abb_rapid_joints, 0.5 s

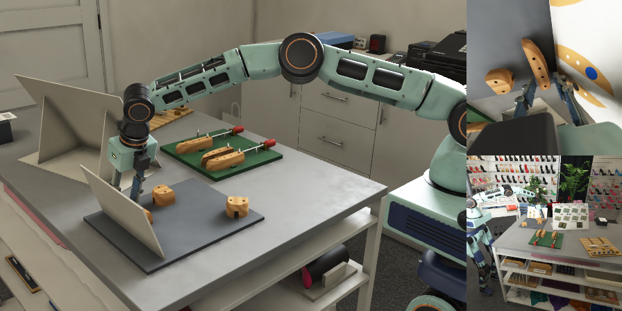R joints -32 71 29 45 -46 58 -123, 623 469 52, 33 2 -94, -7 100 0, 45. Torso joints 429. Base. Camera -363 962 638, 70 -59 -40, -65 -76 1
MoveAbsJ [-32.4,71.1,28.7,44.7,-46.3,58.0,-122.6], vmax, fine, tool0;
g_MoveTo 44.8;
Set_torso [428.8];
Set_base [0.0,0.0,0.0];

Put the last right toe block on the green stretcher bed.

MoveAbsJ [-32.4,71.2,28.5,44.9,-46.4,57.5,-122.3], vmax, fine, tool0;
g_MoveTo 20.8;
Set_base [0.0,0.1,0.0];
